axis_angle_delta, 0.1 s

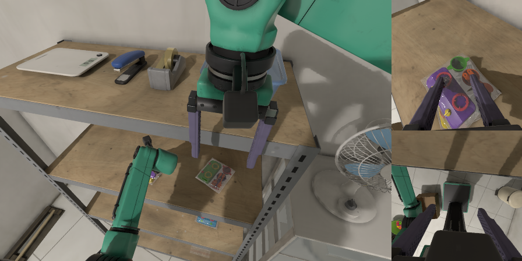R 329 21 418, 0 0 -100, 0 -100 0, 80. L 527 326 45, 40 59 -70, 83 -55 0, 49. Camera 133 20 656, 70 17 -69, 24 -97 0

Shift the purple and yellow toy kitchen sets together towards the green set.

right position: 0.1 0.0 0.0; rotation: 0.55 -0.83 0.10 0.1
left position: -0.7 -1.8 0.7; rotation: -0.46 0.35 -0.82 1.3; gripper: 5.0
